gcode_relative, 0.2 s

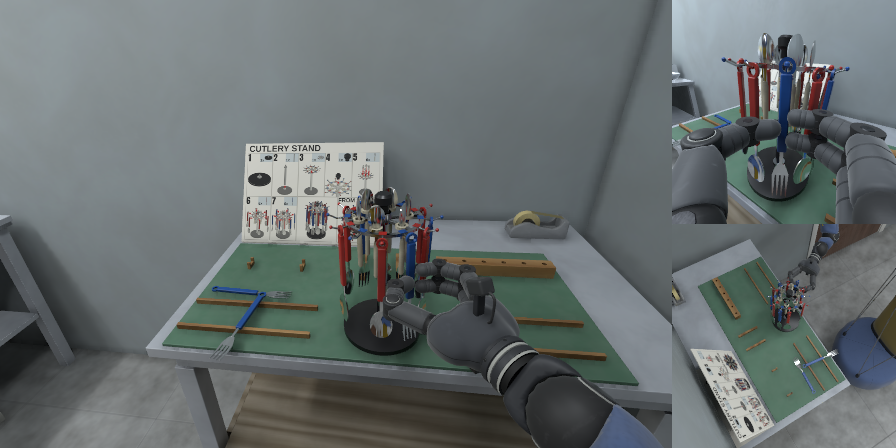R 529 -355 185, 86 51 -4, 51 -86 1, 6, tips 0 -15 159, 15 13 160, -15 13 160. Base. Camera 76 -320 504, 88 16 -44, 15 -99 -5

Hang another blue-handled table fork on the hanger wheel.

G91 G1 X3.4 Y2.6 Z-3.0 A0.0 B0.0 C0.0 S0.0
